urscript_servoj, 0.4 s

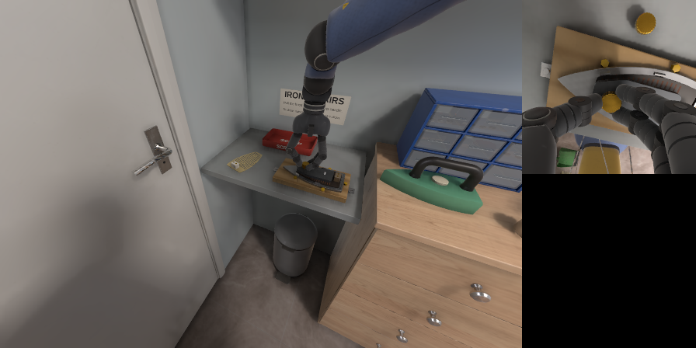R joints 139 9 -132 107 -46 38 -88, 700 30 928, -1 -1 -100, 5 -100 1, 12, tips 0 -19 176, 15 18 178, -15 15 177. Torso joints 472. Base. Camera 138 22 1301, 75 23 -62, 28 -96 0
servoj([2.4229, 0.1531, -2.2987, 1.8681, -0.8064, 0.6574, -1.5410])
rq_move(234)
set_thumb([0.000, -0.019, 0.176])
set_index([0.015, 0.018, 0.178])
set_middle([-0.015, 0.015, 0.177])
set_torso([0.472])
set_base([0.000, 0.000, 0.0000])

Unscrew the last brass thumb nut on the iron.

servoj([2.4946, 0.0976, -2.4081, 1.8873, -0.6440, 0.6802, -2.3168])
rq_move(255)
set_thumb([0.000, 0.000, 0.168])
set_index([0.015, 0.000, 0.171])
set_middle([-0.015, 0.003, 0.172])
set_base([0.000, 0.000, 0.0003])
